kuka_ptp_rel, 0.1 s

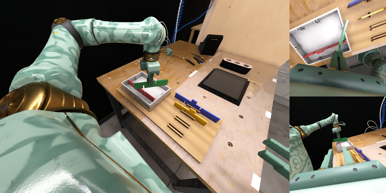R joints 86 75 -95 132 0 31 58, 378 -101 227, 11 99 1, 99 -11 -1, 30. L joints 120 67 -104 119 135 -109 53, 423 309 157, 0 -1 -100, -56 -83 1, 4. Torso joints 294. Base. Head 46 48. Camera 139 56 468, 47 48 -74, 72 -70 0

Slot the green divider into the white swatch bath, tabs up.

L: PTP_REL {A1 0.24, A2 1.75, A3 -0.53, A4 -3.52, A5 0.08, A6 -1.31, A7 1.84}
L: GRIP(0.4)
